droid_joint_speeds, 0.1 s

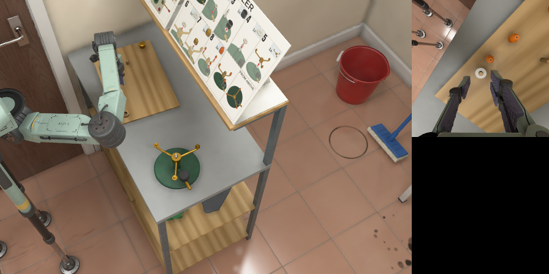R joints 57 104 -80 121 -73 91 -55, 628 37 66, 1 -1 -100, 87 50 0, 42. Torso joints 584. Base. Camera 175 -1109 1601, 33 41 -85, 80 -60 2

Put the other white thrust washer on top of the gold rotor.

[-0.01, 0.00, -0.02, 0.00, 0.00, -0.01, 0.01, 0.65, 0.000, 0.000, 0.000, 0.00]
